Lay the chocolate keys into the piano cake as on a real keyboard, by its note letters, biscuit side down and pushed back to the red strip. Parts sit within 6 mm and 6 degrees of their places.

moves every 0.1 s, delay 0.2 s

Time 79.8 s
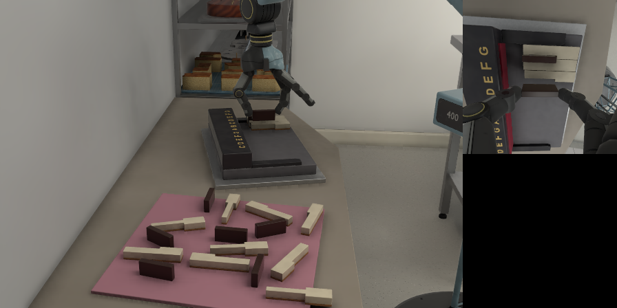C523 R520622631505600501599495513060t500458676i530626655m500541679r470626655e566480556

R500510498500500499500
R500513499500500498500
R500514499
R500514500
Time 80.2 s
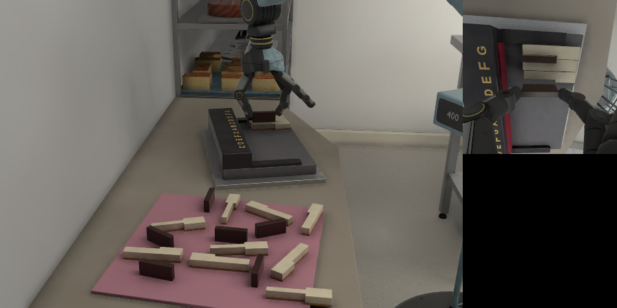C523 R520624630505600501599495513060t500458676i530626655m500541679r470626655e565481556

R500511500
R500506500
R501503500
R501501500
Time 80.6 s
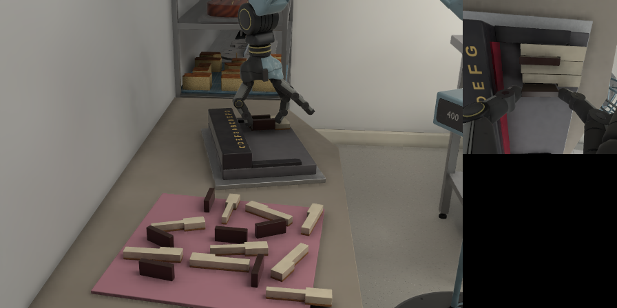C523 R520630630507600501599493513060t500458676i530626655m500541679r470626655e561485557

hold
Rt500499500
Rt500499501
Rt500492500m500506500
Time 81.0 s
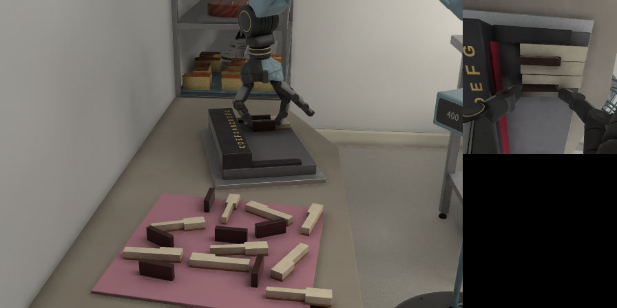C523 R520630630507600501599493513061t500457676i530626655m500541679r470626655e561485557

Rt500490500m500507501
hold
Rt500497500m500507501
Rt500502500m500507500
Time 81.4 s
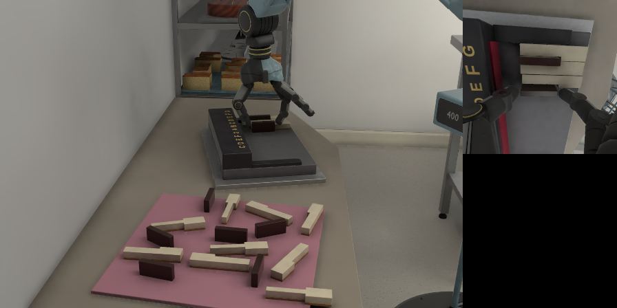C523 R520631630507600501599493513071t500450676i530626655m500544679r470626655e561485557

hold
Rt500503499m500504499
Rt500502500m500500499
Rm500497499
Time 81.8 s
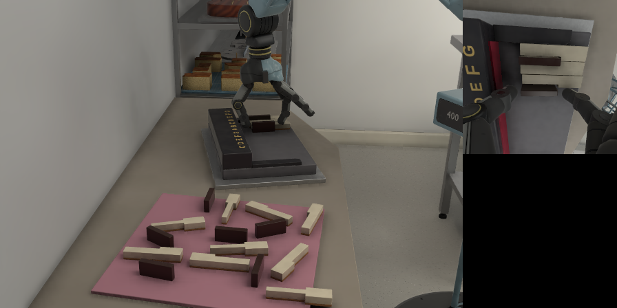C523 R520631630507600501599493513077t500450676i530626655m500550679r470626655e561485557

Rt500501500m500494500
Rm500496500
Rm500498500
hold
R500499500t500498500i500498502m500502499r500498502
R500494500t500495500m500506499
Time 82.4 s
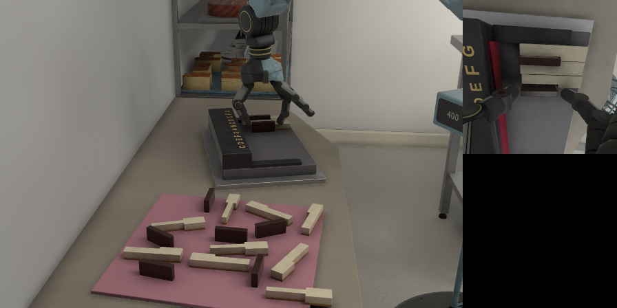C523 R520631630507600501599493513072t500451676i530626655m500547679r470626655e561485557

R500487500t500491500m500509499
R499478497500499500500t500489500m500510500
R498473492500497500500t500488500m500511500
R495479481500494500500t500488500m500511500
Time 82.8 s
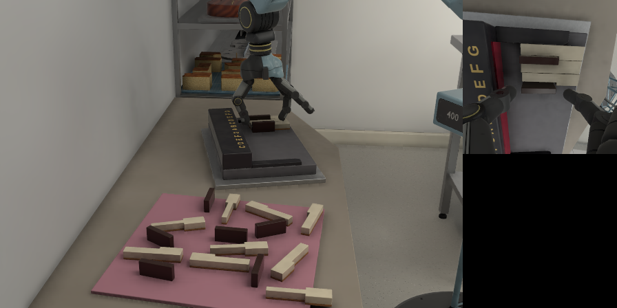C523 R520627630506600501599493513083t500446676i530624657m500553678r470624657e562483556

R493489470500490500500t500488500m500511500
R489497455500485500500t500491500m500508500
R487499445500481501500
R485499437499478501500
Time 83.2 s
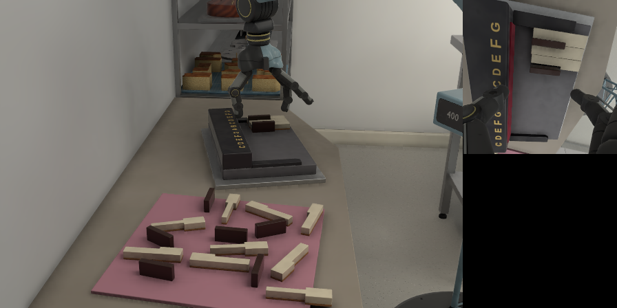C523 R517620618506600502596494528112t500432676i530624657m500567678r470624657e569477548

R484500435499477500500
R484500434499477500500
R484500433500477501500
R484499434499478501500
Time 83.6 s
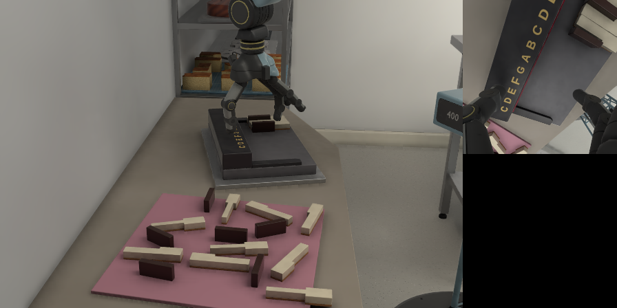C523 R512620595505600503584495554116t500429676i530624657m500569678r470624657e574473540

R485500434499478500500
R484502434499477500500
R484504434499477501500
R485510434499478501500
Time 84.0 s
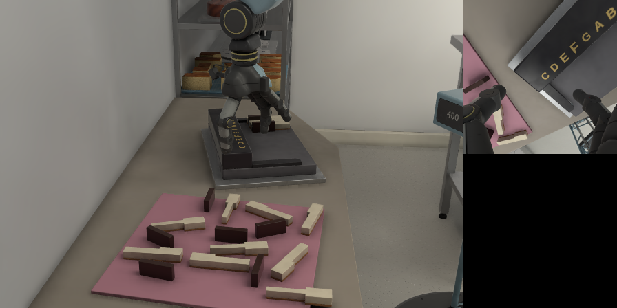C523 R504620563503600504558495581116t500429676i530624657m500569678r470624657e580472527

R485517437499478500500
R487522444499481500500
R489523455498484500500
R493517469498489501500
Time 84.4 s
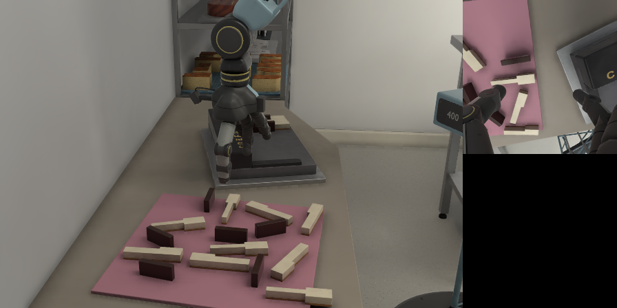C523 R498626537501600504530496595116t500429676i530624657m500569678r470624657e578476518

R495511482499494501500
R498504491
hold
R500500501
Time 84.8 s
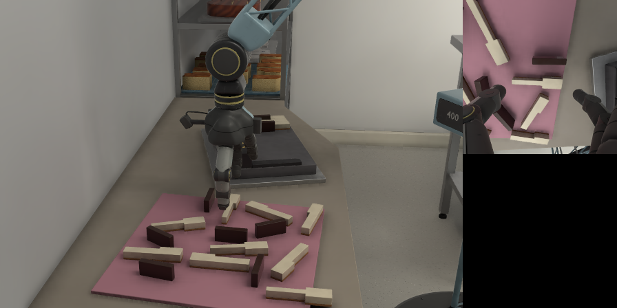C523 R496631528501600503519497598116t500429676i530624657m500569678r470624657e576479515

hold
hold
hold
R500507500500499500500
R500515499
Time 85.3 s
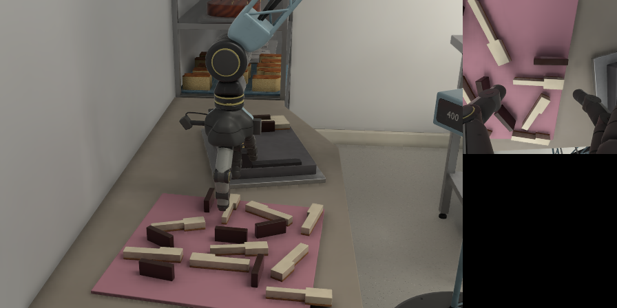C523 R496632528500600503520497598116t500429676i530624657m500569678r470624657e575480515

R500521499499499500500
R500521499
R501517500
R500512500
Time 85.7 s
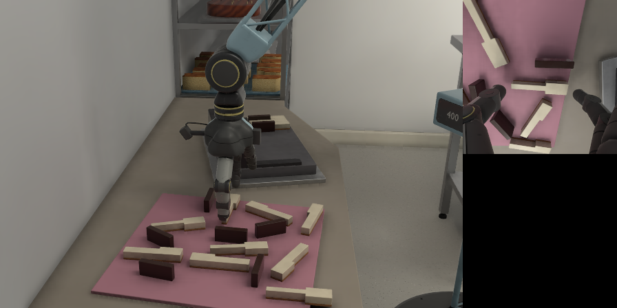C523 R496639527501600502518498598116t500429676i530624657m500569678r470624657e571483515

R500505500
hold
hold
hold
